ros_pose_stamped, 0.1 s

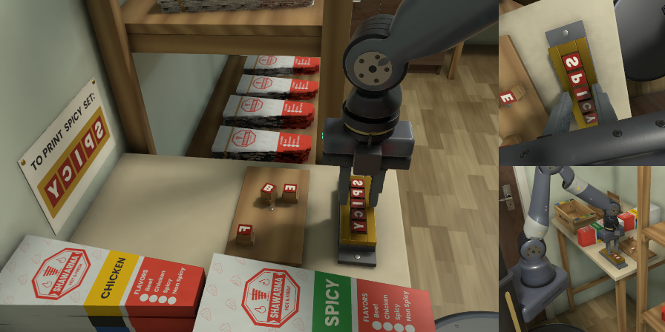R 349 -219 49, 0 0 -100, -91 41 0, 30. Base. Camera 596 189 500, -16 -75 -64, -96 26 -6
pose: {position: {x: 0.3494, y: -0.2188, z: 0.0489}, orientation: {x: 0.543, y: -0.840, z: 0.000, w: 0.001}}
gripper: {position: 0.0304}
base: {forward: 0.0000, left: 0.0000, turn_left: 0.000}

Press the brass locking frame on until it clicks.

pose: {position: {x: 0.3459, y: -0.2156, z: 0.0772}, orientation: {x: 0.543, y: -0.840, z: 0.000, w: 0.001}}
gripper: {position: 0.0433}
base: {forward: -0.0002, left: 0.0000, turn_left: 0.000}
